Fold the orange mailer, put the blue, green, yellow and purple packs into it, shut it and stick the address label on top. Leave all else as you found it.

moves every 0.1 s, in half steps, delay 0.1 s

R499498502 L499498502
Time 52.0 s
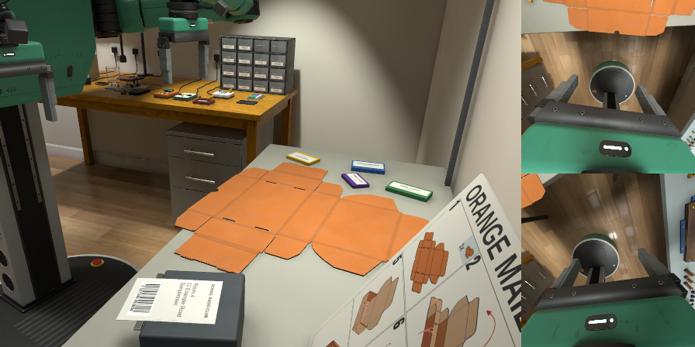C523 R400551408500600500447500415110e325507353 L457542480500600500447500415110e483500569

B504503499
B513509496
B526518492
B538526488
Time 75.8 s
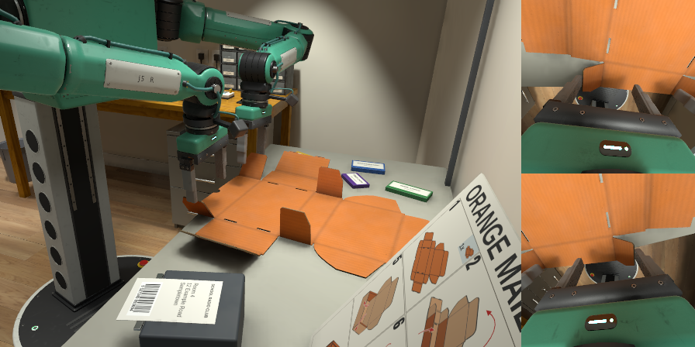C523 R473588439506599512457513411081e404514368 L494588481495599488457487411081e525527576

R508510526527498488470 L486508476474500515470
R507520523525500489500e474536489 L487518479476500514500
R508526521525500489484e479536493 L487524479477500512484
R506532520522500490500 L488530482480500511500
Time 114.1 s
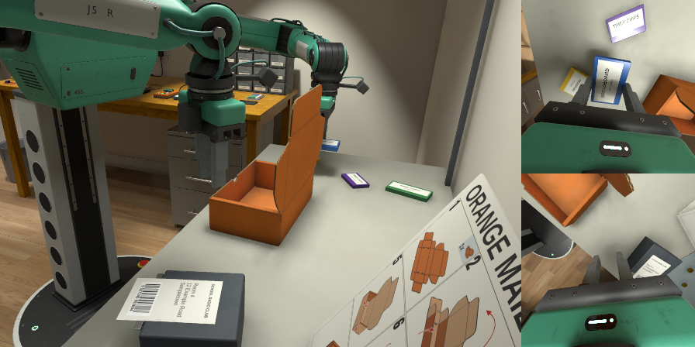C523 R481565392499600501562502422030e392495364 L533584493500600500469500405058e523526585

L388482426500506500500e518510420
L403480413499506502500e518510401
L419480402e514510384
L447480387500504500500e510504373
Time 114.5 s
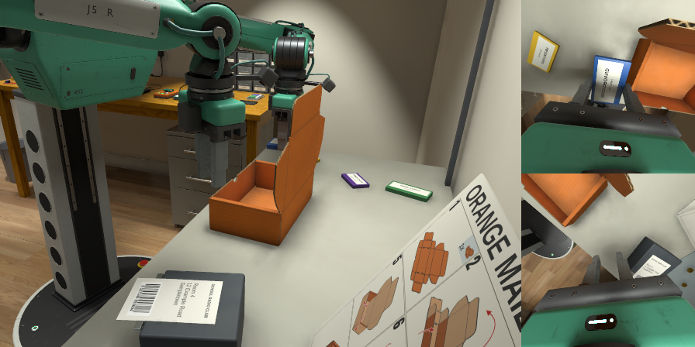C523 R481565392499600501562501422030e392495364 L512580477500600500466500406058e526528566

L474486381500506500500e502502372
L491524397e494516396
L498568427498504499500e488532429
L501600463498502499500
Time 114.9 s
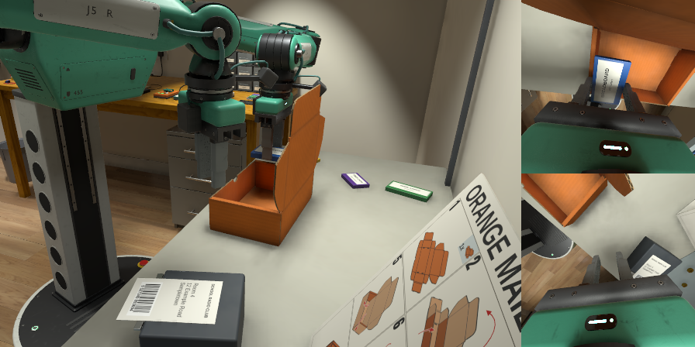C523 R481565391499600501562502422030e392495364 L506583454499600501463500407058e525531544

L502604490
L501590503
L500562504
L499530502
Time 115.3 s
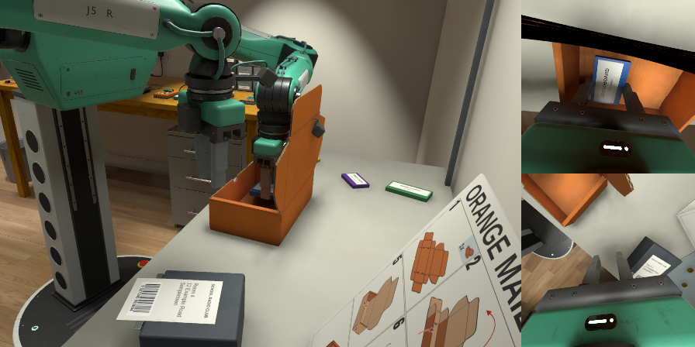C523 R481565392499600501562501422030e392495364 L507602451500600500463500407058e523540543

L499510502
hold
hold
L499498502
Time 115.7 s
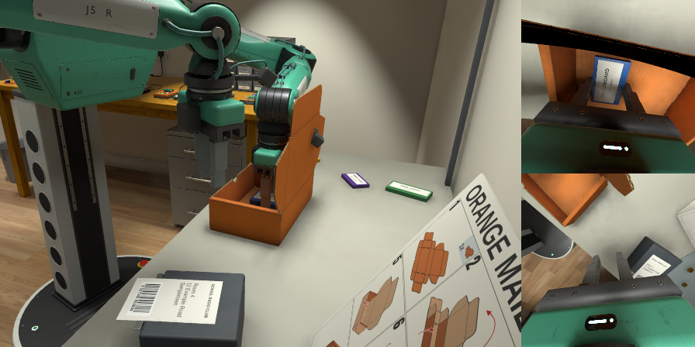C523 R481565391499600501562501422030e392495364 L507604451500600500463500407058e523541543

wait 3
L499498502500500500511
L499500502
L499502502
hold
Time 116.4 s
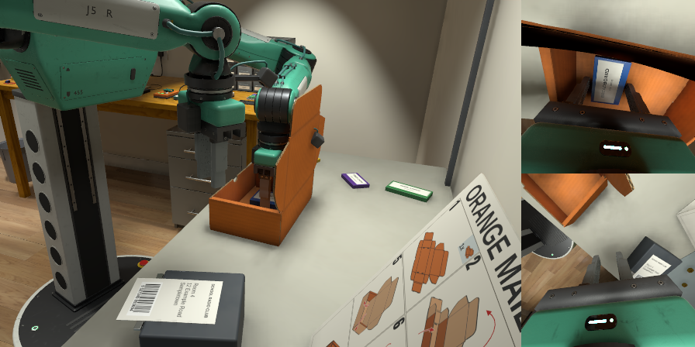C523 R481565392499600501562501422030e392495364 L507604451500600500463500407069e523541543

L497498501
L497474501
L499446502
L499414502
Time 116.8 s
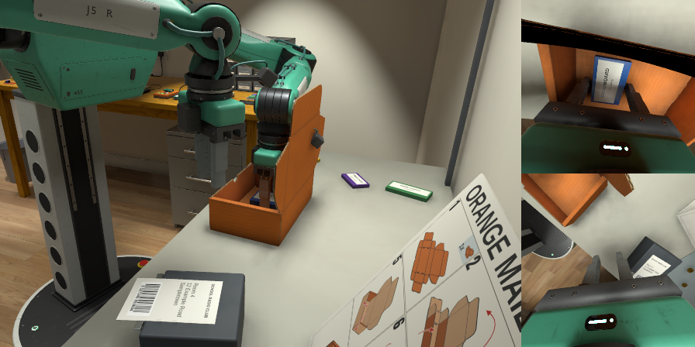C523 R481565391499600501562502422030e392495364 L507601451500600500463500407069e523539543

L499394506500500500506
L510396533500504500500e515450526
L522418569500506500500e515454564
L535452599500508500500e511470599
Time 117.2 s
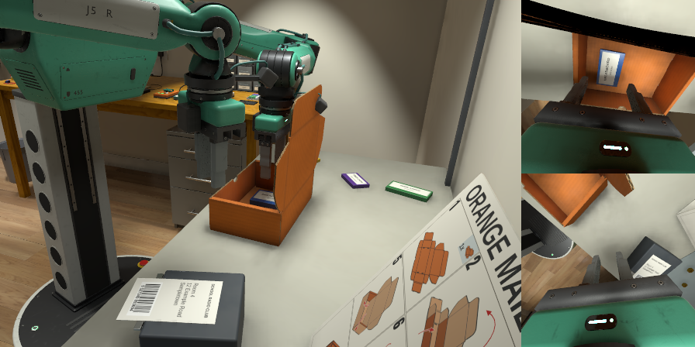C523 R481565391499600501562502422030e392495364 L508582455500600500461500408075e526529549

L541482615500508500500e501484610
L554500614502508501500
L565506605502508501500
L581508589500510500500
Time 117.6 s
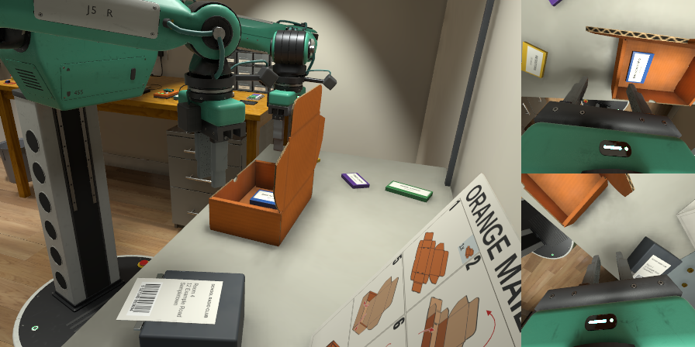C523 R481565392499600501562501422030e392495364 L518578477500600500456500410075e525527573

L597508572500510500500
L612508548500510500500
L620508525501512498500e501490503
L623506500501512498500
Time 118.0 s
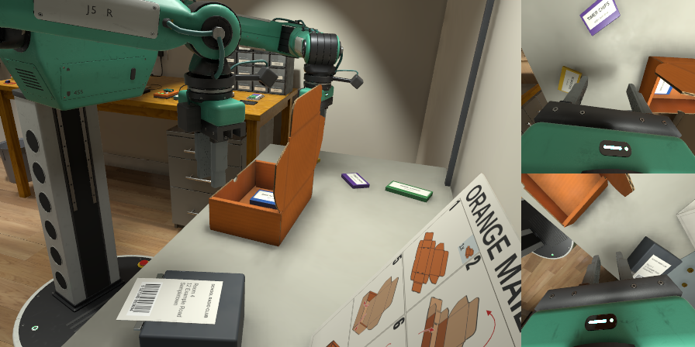C523 R481565392499600501562501422030e392495364 L539580491499600499449499414075e523525583

L623504480501510498500
L618502461499508497500
L616500446499506497500
L611504438499506497500e513498381
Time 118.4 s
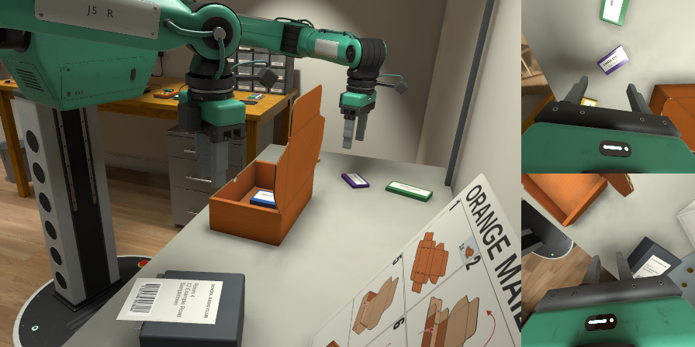C523 R481565392499600501562501422030e392495364 L565582487499600500443499418075e526525569

L606512433501506498500e507492365
L590528440500506496500
L569546452500506496500
L542550470
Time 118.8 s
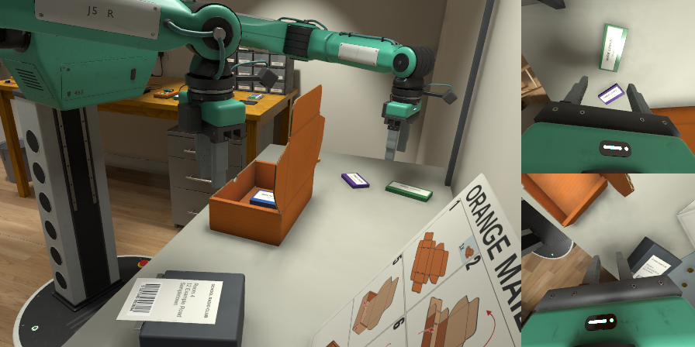C523 R481565391499600501562501422030e392495364 L585587475499600500440499420075e526526545

L515544487
L500526496
hold
hold
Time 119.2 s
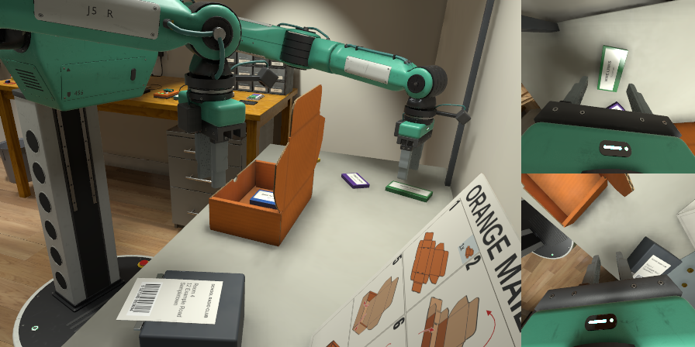C523 R481565392499600501562501422030e392495363 L589595472499600500439500421075e525529540

L496498498
hold
hold
hold
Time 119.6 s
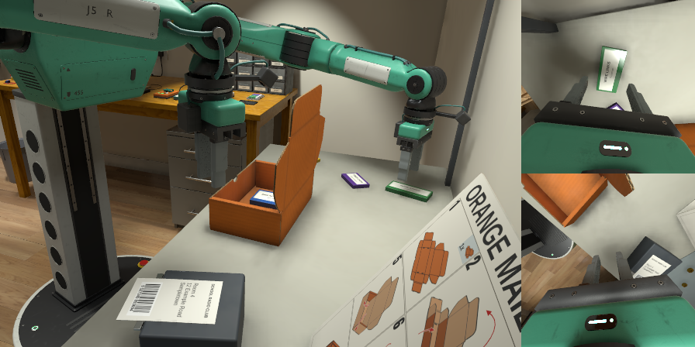C523 R481565392499600501562501422030e392495363 L589595472500600500439500421075e525529540

hold
hold
L497496503
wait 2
L497498501
hold
L497508501
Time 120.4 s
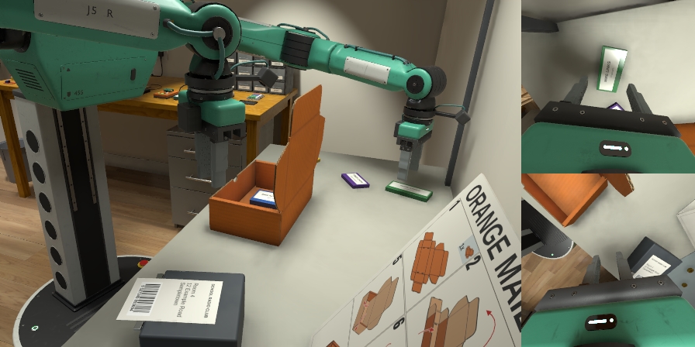C523 R481565392499600501562501422030e392495363 L589595472500600500439500421075e525529540

L492530503
L490548502
L492548503
L497534501
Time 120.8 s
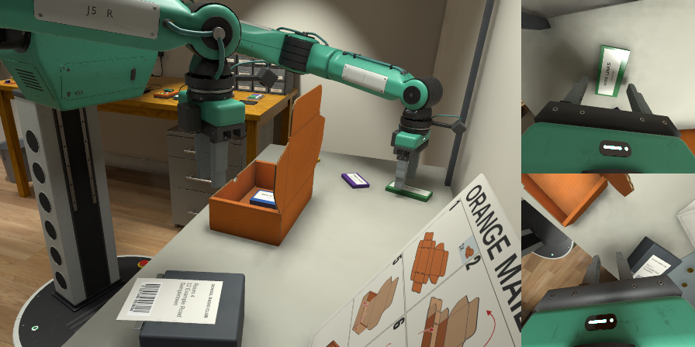C523 R481565392499600501562501422030e392495363 L588603472500600500439500421075e524533540

L497516501
L497502501
hold
L497496503500500500472
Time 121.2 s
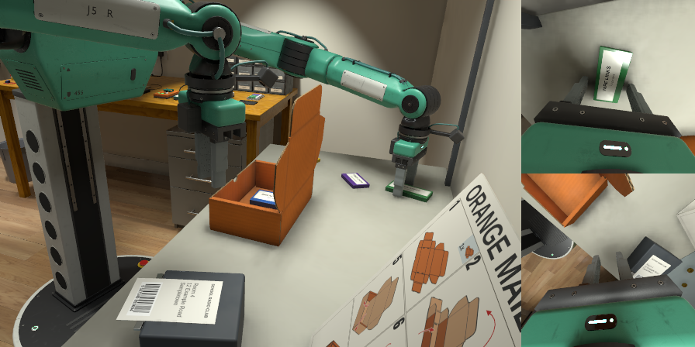C523 R481565392499600501562501422030e392495363 L588605472500600500439500421075e524534539

L497498501
hold
hold
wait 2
L495468502
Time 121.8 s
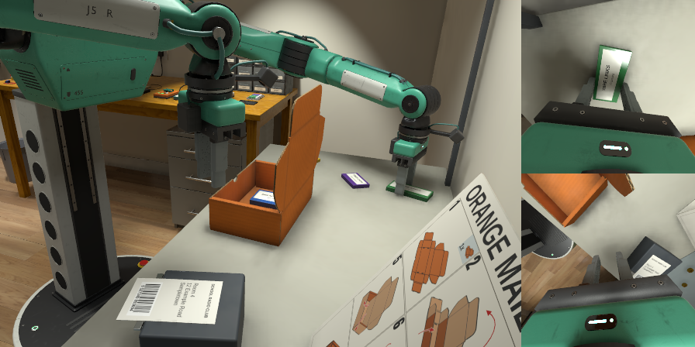C523 R481565392499600501562501422030e392495364 L588605472500600500439500421049e524534539

L487440505
L458422521500496500500e514466563
L423430540499494502500e513472598
L399444554499494502500e505482616
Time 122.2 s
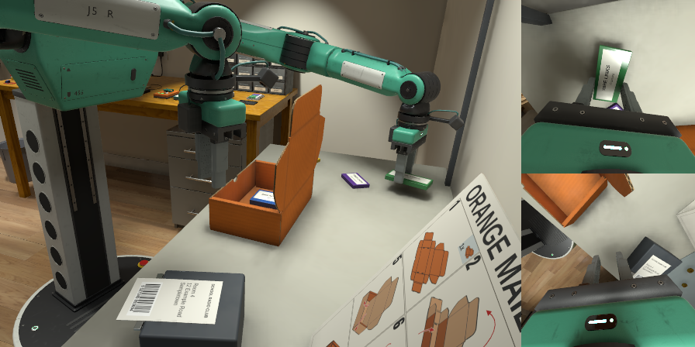C523 R481565391499600501562502422030e392495363 L583594475500600500440500420049e527528553

L386464559499494502500e497494610
L379476556501494503500e491498599
L377478550501494503500e488494587
L373478540501494503500
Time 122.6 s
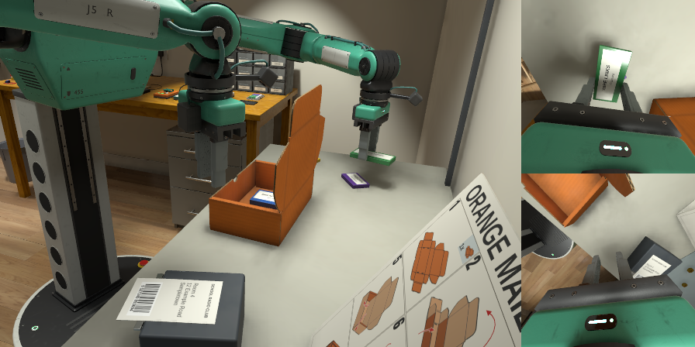C523 R481565392499600501562501422030e392495363 L561586486500600500444500417049e525526575

L370478532501492503500
L367478518501490503500
L369478503501490503500
L372478478502490501500
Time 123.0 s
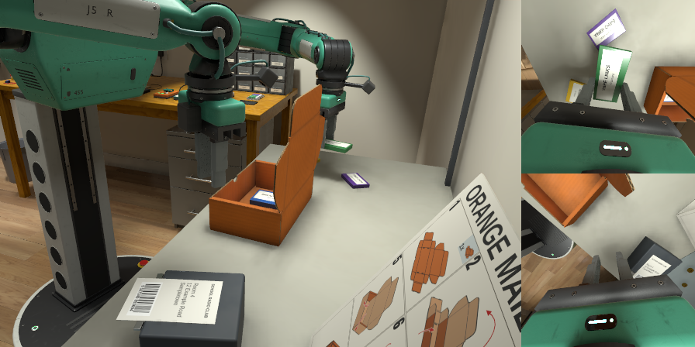C523 R481565392499600501562501422030e392495364 L535582491500600500449500414049e523526584

L379478457502488501500e513502451
L399480427501488503500e519506414
L424482400499490502500e519508388
L452490382499492502500e514510370
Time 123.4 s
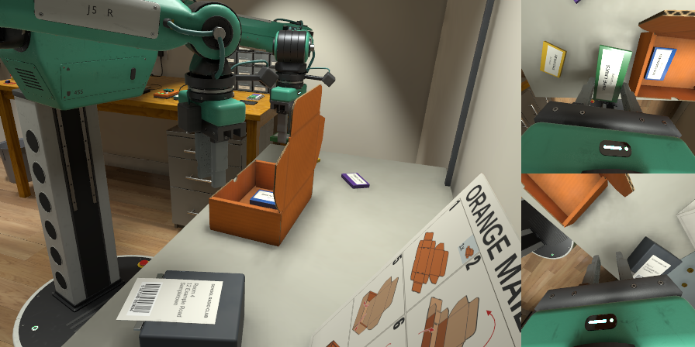C523 R481565392499600501562501422030e392495364 L512578480500600500456500410049e526527569

L471500378500492500500
L483526385500492500500
L489558407500494500500
L495586447498496499500
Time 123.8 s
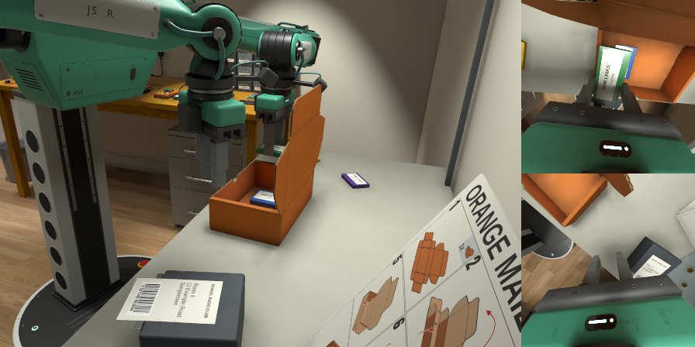C523 R481565391499600501562502422030e392495364 L507581456499600501461500408049e525531545

L497600481498498499500
L500586500e490538498
L500562504
L501530503
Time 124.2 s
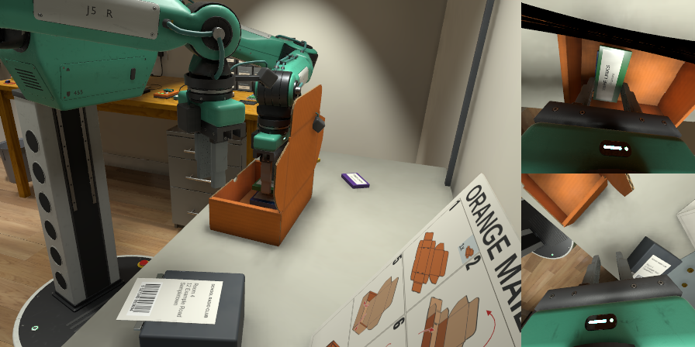C523 R481565392499600501562501422030e392495364 L506599451500600500462500407049e523539543

hold
hold
L499500502500500500511
hold
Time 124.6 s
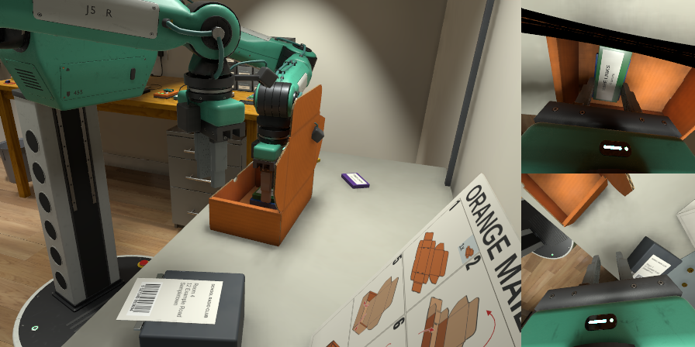C523 R481565392499600501562501422030e392495364 L506601451500600500462500407052e523540543

hold
hold
L499482502
L499452502
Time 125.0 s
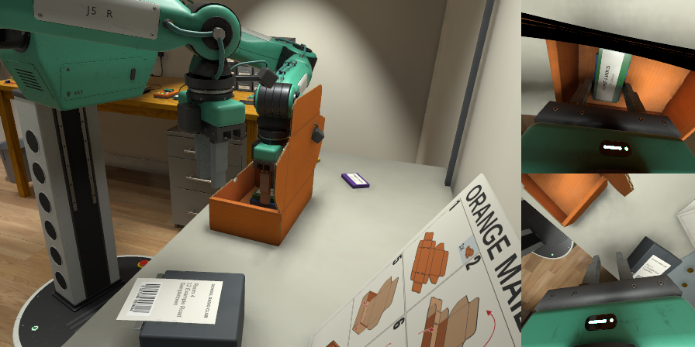C523 R481565392499600501562501422030e392495364 L506601451500600500462500407060e523539543

L500418504
L500392509500502500500
L510398537500506500519e515448531
L524432579500512500500e514460576
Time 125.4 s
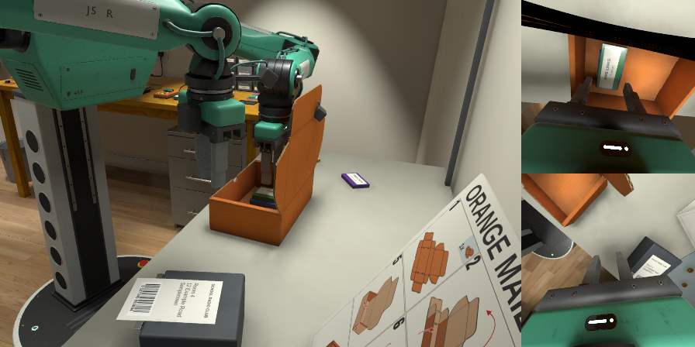C523 R481565391499600501562502422030e392495364 L507584452500600500461500408062e526530546

L535470612500514500500e508478611
L541494625500516500500e498492628
L540504627500518500500e488494630
L540508627500520500500e479492631
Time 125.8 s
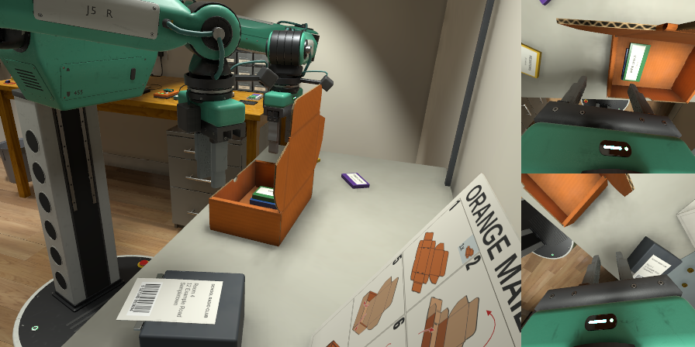C523 R481565392499600501562501422030e392495364 L515578475500600500452500412079e526527571

L541510625502520501500e472486628
L539510625502520501500e464482620
L539510625500518500500
L541512625500516500500
